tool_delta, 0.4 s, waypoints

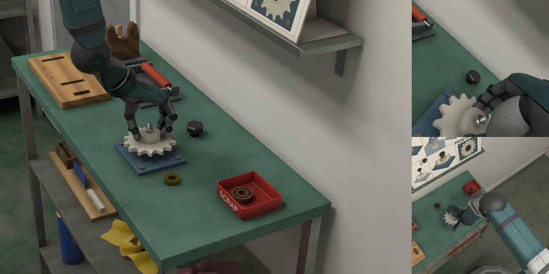R -94 731 1230, 2 100 1, 90 -3 44, 36, tips 15 22 124, 24 73 125, 6 73 125. Camera 789, 2 52 86, 100 -3 0

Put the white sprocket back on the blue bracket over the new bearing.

R500500500500500499517t501490500i500509500m500508500
